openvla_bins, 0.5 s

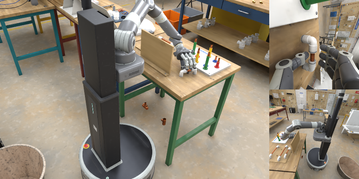R 388 -149 1645, 27 89 -38, 16 -43 -89, 33, tips 0 -29 176, 30 27 178, 0 27 178, -30 27 178. Base. Camera 936, 2 -79 -62

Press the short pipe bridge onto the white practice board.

122 107 132 179 119 141 60 128 130 128 128 128 128 128 128 128 128 128 128 128 128 128
